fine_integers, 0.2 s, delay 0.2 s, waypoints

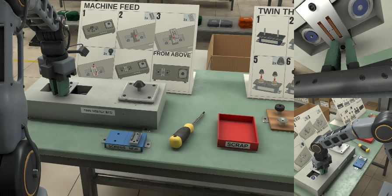R 500 74 74, -1 0 -100, -37 -93 0, 13. Base. Camera -324 -314 516, 87 13 -48, 15 -99 -1
50008,7357,7446,30838,-5923,-111,1328,0,0,0

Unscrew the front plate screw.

49976,7366,7384,24387,-19818,-117,1327,85,0,-1
